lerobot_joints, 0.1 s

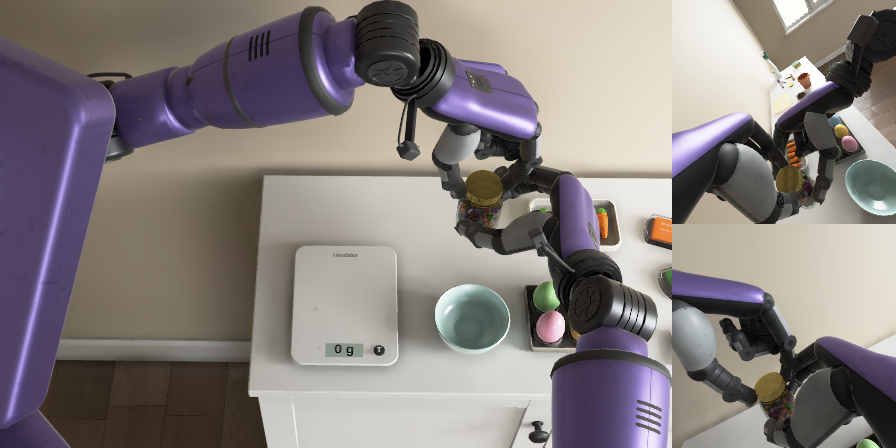R joints 45 25 -49 79 77 -39 32, 867 -8 141, -16 80 -58, 98 19 -1, 59, tips 27 39 217, 42 124 220, 11 125 219, -18 75 98, -39 73 89. L joints 55 11 -46 85 37 -79 16, 865 2 203, -1 -3 -100, -84 55 -1, 27, tips 25 -45 217, 27 -122 219, 11 -77 112, -17 -72 100, -38 -72 90. Torso joints 560. Camera 105 -477 1405, 38 40 -83, 72 -70 -1
{"right_j1.pos": 45.4, "right_j2.pos": 25.3, "right_j3.pos": -49.3, "right_j4.pos": 79.4, "right_j5.pos": 77.4, "right_j6.pos": -39.1, "right_j7.pos": 31.7, "right_grip.pos": 35, "right_thumb_x.pos": 27.2, "right_thumb_y.pos": 38.8, "right_thumb_z.pos": 217.4, "right_index_x.pos": 42.3, "right_index_y.pos": 123.9, "right_index_z.pos": 219.9, "right_middle_x.pos": 11.2, "right_middle_y.pos": 124.8, "right_middle_z.pos": 219.3, "right_ring_x.pos": -17.9, "right_ring_y.pos": 75.0, "right_ring_z.pos": 98.0, "right_little_x.pos": -38.8, "right_little_y.pos": 73.2, "right_little_z.pos": 89.0, "left_j1.pos": 55.2, "left_j2.pos": 10.6, "left_j3.pos": -45.5, "left_j4.pos": 85.3, "left_j5.pos": 37.3, "left_j6.pos": -79.3, "left_j7.pos": 15.6, "left_grip.pos": 16, "left_thumb_x.pos": 25.4, "left_thumb_y.pos": -45.5, "left_thumb_z.pos": 217.1, "left_index_x.pos": 27.0, "left_index_y.pos": -121.5, "left_index_z.pos": 218.9, "left_middle_x.pos": 11.2, "left_middle_y.pos": -76.7, "left_middle_z.pos": 111.6, "left_ring_x.pos": -17.2, "left_ring_y.pos": -71.9, "left_ring_z.pos": 99.7, "left_little_x.pos": -38.2, "left_little_y.pos": -72.2, "left_little_z.pos": 89.9, "t1.pos": 560.0}

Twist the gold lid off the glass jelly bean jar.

{"right_j1.pos": 45.0, "right_j2.pos": 25.6, "right_j3.pos": -49.4, "right_j4.pos": 80.2, "right_j5.pos": 75.9, "right_j6.pos": -38.4, "right_j7.pos": 33.4, "right_grip.pos": 26, "right_thumb_x.pos": 30.3, "right_thumb_y.pos": 64.1, "right_thumb_z.pos": 212.3, "right_index_x.pos": 40.4, "right_index_y.pos": 110.7, "right_index_z.pos": 217.1, "right_middle_x.pos": 10.7, "right_middle_y.pos": 111.1, "right_middle_z.pos": 215.1, "right_ring_x.pos": -17.6, "right_ring_y.pos": 74.9, "right_ring_z.pos": 97.7, "right_little_x.pos": -37.5, "right_little_y.pos": 72.4, "right_little_z.pos": 89.2, "left_j1.pos": 54.9, "left_j2.pos": 7.1, "left_j3.pos": -47.3, "left_j4.pos": 86.8, "left_j5.pos": 23.4, "left_j6.pos": -87.6, "left_j7.pos": 35.1, "left_grip.pos": 8, "left_thumb_x.pos": 32.0, "left_thumb_y.pos": -70.9, "left_thumb_z.pos": 210.6, "left_index_x.pos": 29.9, "left_index_y.pos": -98.4, "left_index_z.pos": 213.2, "left_middle_x.pos": 11.2, "left_middle_y.pos": -78.0, "left_middle_z.pos": 109.8, "left_ring_x.pos": -18.1, "left_ring_y.pos": -74.9, "left_ring_z.pos": 97.7, "left_little_x.pos": -37.9, "left_little_y.pos": -73.7, "left_little_z.pos": 88.9, "t1.pos": 560.0}
